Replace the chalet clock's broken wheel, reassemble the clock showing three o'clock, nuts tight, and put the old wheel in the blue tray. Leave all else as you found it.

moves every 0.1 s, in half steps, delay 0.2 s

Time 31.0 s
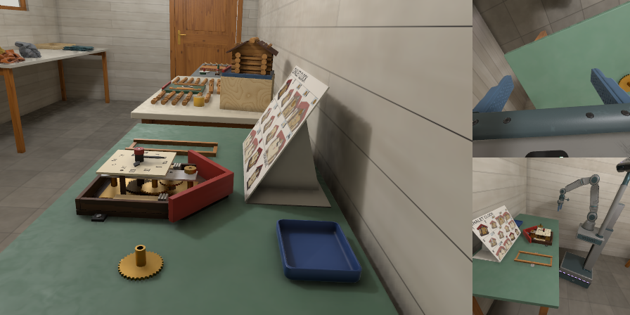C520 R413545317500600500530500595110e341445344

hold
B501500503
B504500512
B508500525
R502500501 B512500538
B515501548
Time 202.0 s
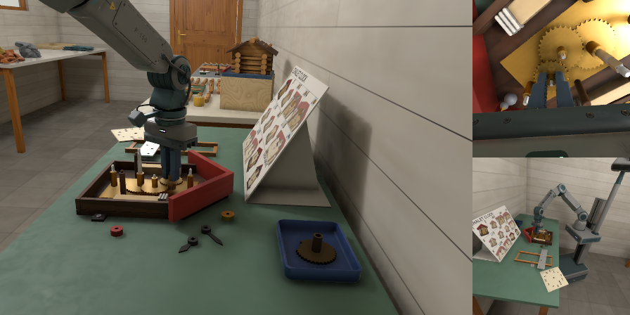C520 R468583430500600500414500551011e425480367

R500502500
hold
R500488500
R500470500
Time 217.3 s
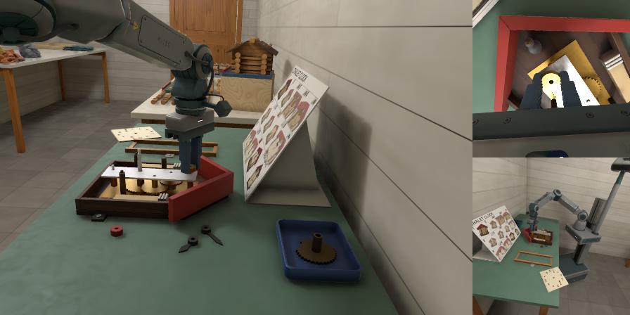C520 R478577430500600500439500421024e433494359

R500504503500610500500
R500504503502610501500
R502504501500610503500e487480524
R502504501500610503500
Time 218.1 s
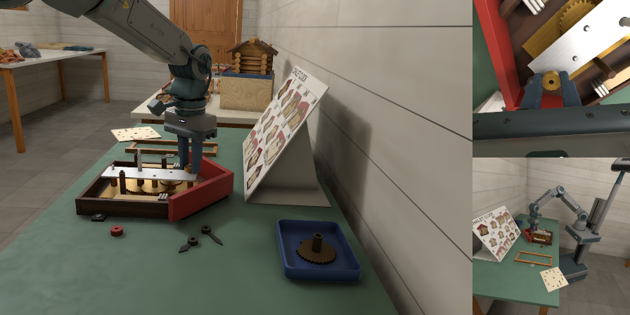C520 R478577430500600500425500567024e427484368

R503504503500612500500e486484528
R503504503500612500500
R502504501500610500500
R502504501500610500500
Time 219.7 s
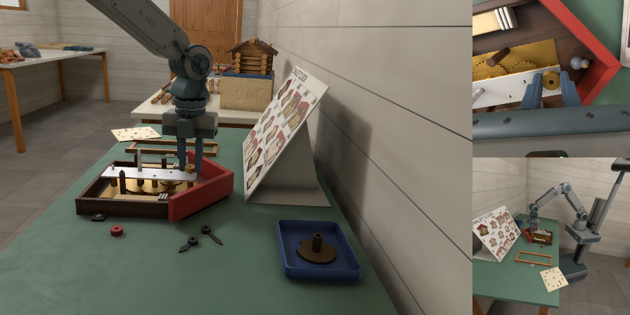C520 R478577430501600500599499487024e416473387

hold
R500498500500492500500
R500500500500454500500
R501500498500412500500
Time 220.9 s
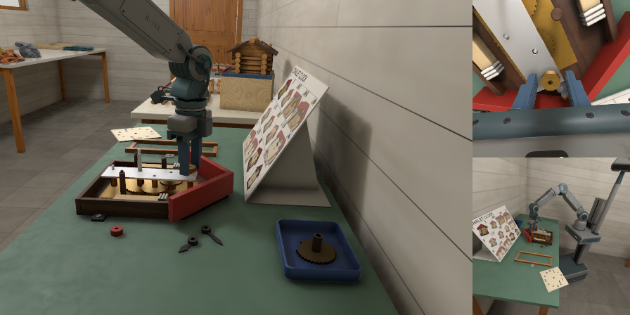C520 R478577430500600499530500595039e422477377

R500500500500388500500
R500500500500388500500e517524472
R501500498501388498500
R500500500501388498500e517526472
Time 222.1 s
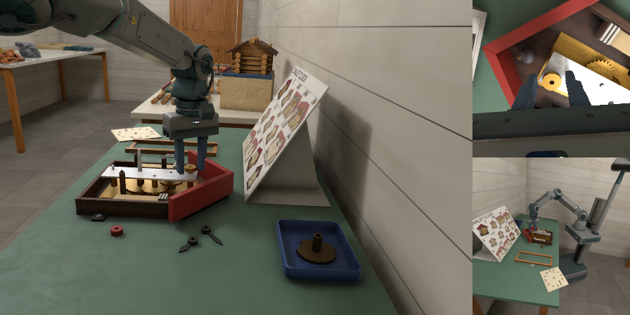C520 R479577430500600500421500439039e432493360

R501500498500388497500e510528485
R500500500500388497500
R500500500500388500500
R500500500500394500461e509526489
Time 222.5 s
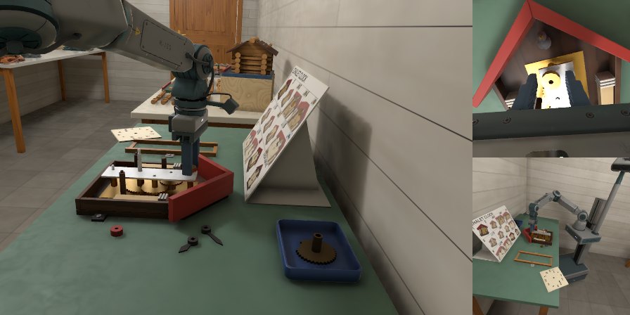C520 R479577430500600500493500400039e435499356

R500500500500434500500
R498502499500476500500
hold
R498500499500508500500
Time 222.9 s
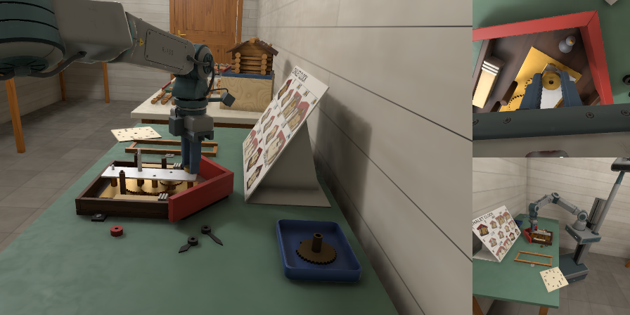C520 R479577430500600500559500420024e437503355

R498502499500548500500
R500502500499592502500e493482508
R500502500499612502500
R500502500499616502500e491476511
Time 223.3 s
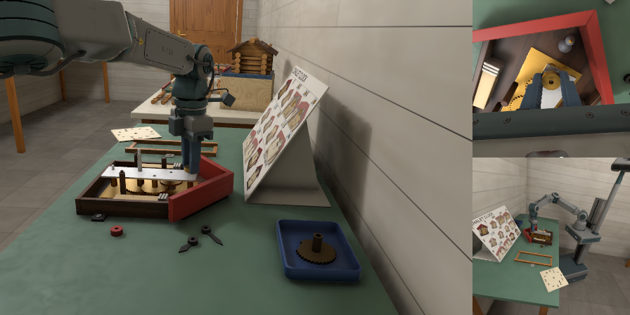C520 R479577430500600500549500413024e436502355

R500502500499614502500
R500502500499614502500
R499502502499614502500e488474516
R499502502499614502500
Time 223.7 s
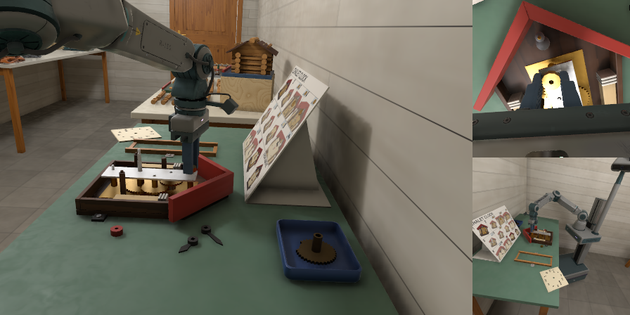C520 R479577430500600500477500403024e434497357

R499502502500614503500
R500502503502614501500e489476519
R500502503499614502500
R500502503499614502500e489480522
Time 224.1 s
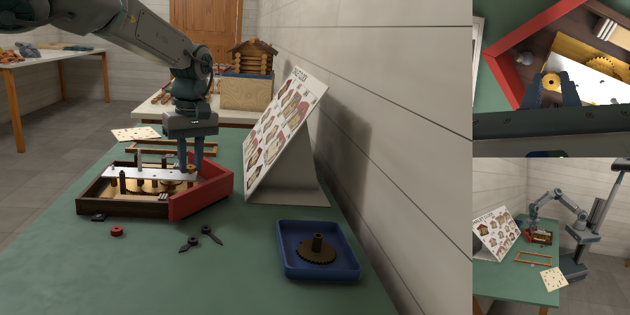C520 R478577430500600500412500453024e431491361

R500502503502614501500
R503502503502614501500
R503502503500614503500
R503502503500614500500e486482528
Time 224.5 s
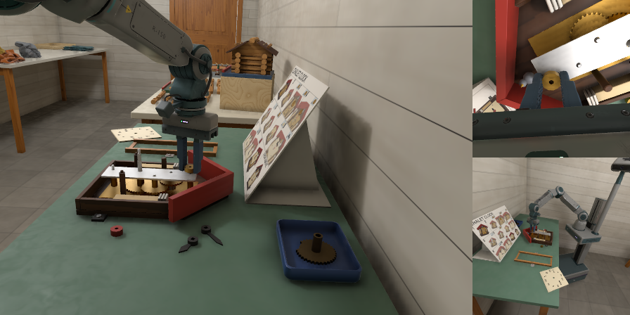C520 R478577430500600500411501546024e428485366

R503504503500614500500
R503504503500614500500
R503504503500614500500
R503504503500614500500e486486528
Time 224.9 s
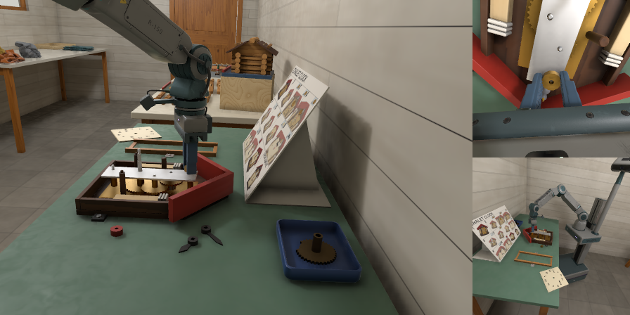C520 R478577430500600500466500594024e425481372

R503504503500614500500
R502504501502614501500
R503504500502614501500
R503504500499614502500e488492529
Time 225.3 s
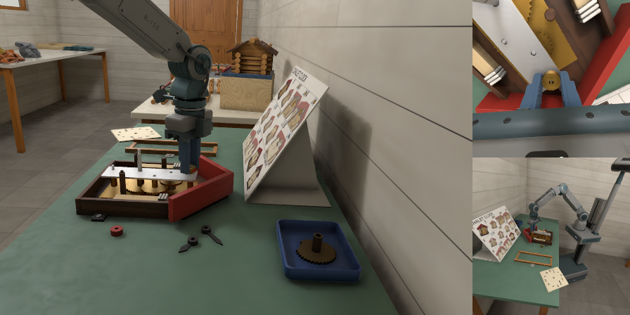C520 R478577430500600500558500582024e421477378

R503504500499614502500
R500504500499614502500
R500506500499614502500
R500506500499606502500e489498528
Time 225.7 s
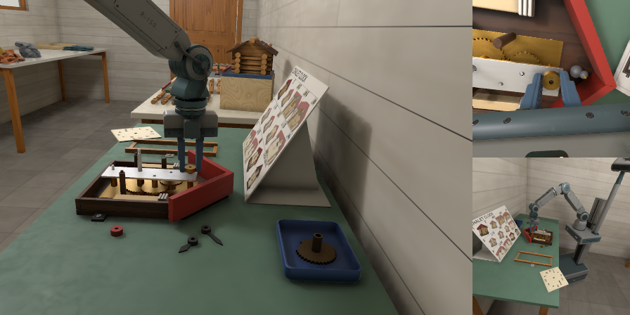C520 R478577430500600500599500510024e418474385

R500504500499568502500
hold
hold
hold
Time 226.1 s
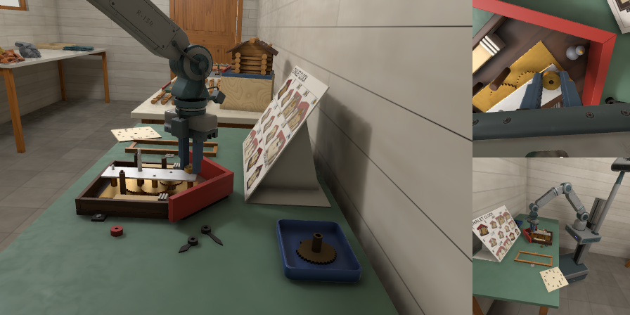C520 R479577430501600500582500442024e415473391

R500504500500500500515
hold
hold
hold
hold
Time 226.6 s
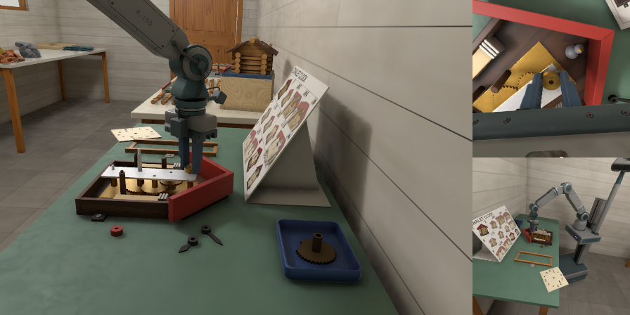C520 R479577430501600500580499440024e415473391

hold
R498500499500472500500
R500500500500428500500
R500500500500398500500
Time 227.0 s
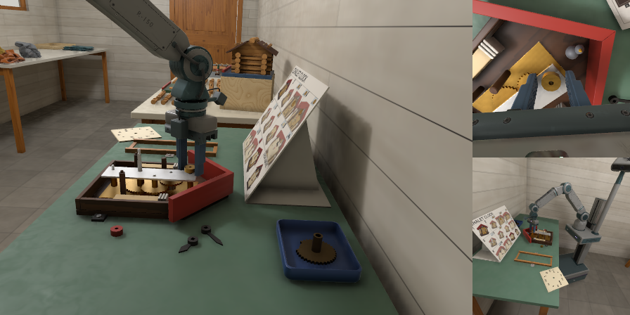C520 R479578430501600500581500441039e415473391

R500500500500388500500e518510468
R500500500500388500500
R501500498500388500500
R500500500500388500500e519512466
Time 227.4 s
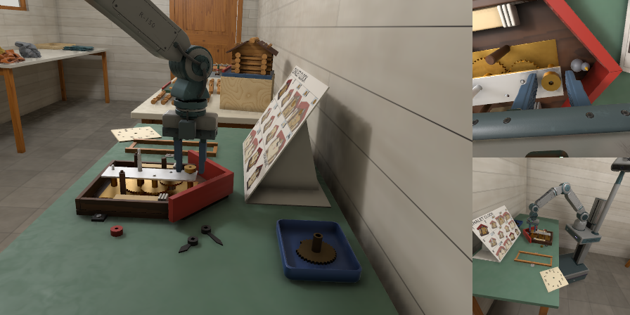C520 R478578430500600500600500503039e417474386

R500500500501388498500
R501500498501388498500
R498498499500388500500
R497500500500388500500e518520468
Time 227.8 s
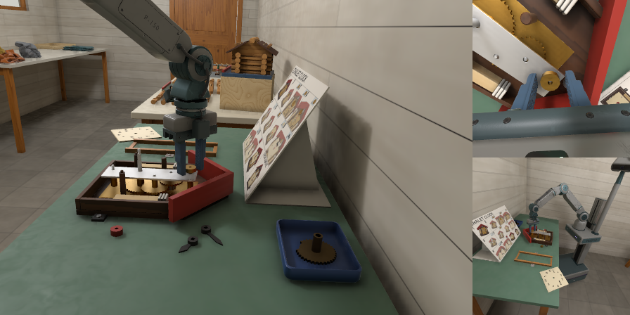C520 R479578430501600500564500577039e421477379

R500500500500388500500
R501500498500388500500
R500500500500388500500
R500500500500388500500e518524470
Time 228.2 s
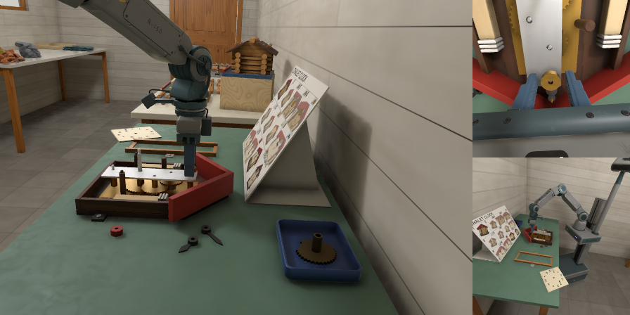C520 R478578430500600500485500599039e425480372

R500500500501388498500
R500500500501386498500
R499500502500386500500e515528476
R500500500500388500500
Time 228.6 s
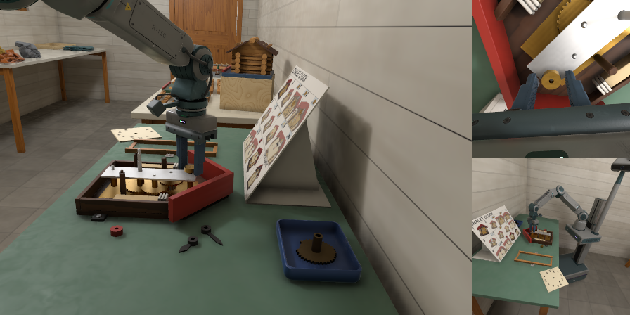C520 R479578430500600500416500555039e428485366

R501500498501388498500
R500498500501388498500e514528478
R499500502498388499500
R501502498498388499500
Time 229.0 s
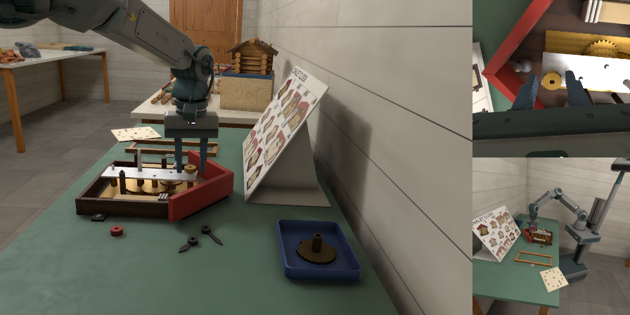C520 R479578430500600500404500473039e431490362

R500500500501388498500e511528481
R500500500501388498500
R500500497500388500500
R499500502500412500461e509526489
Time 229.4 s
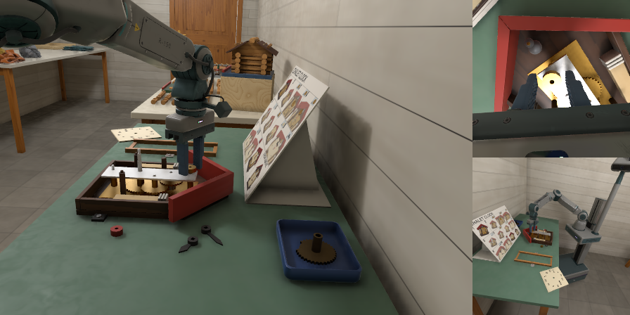C520 R479578430500600500456500410039e434496358

R500500500500456500500
hold
hold
R500500500500528500500
